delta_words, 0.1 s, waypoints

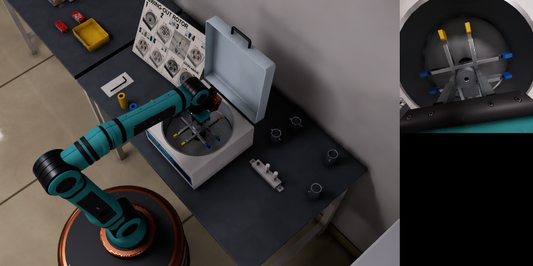R -91 1563 973, -1 100 0, -63 -1 78, 44. Base. Camera 1709, -4 86 51, 100 5 0

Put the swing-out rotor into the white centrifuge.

R tipaway 0 open 14
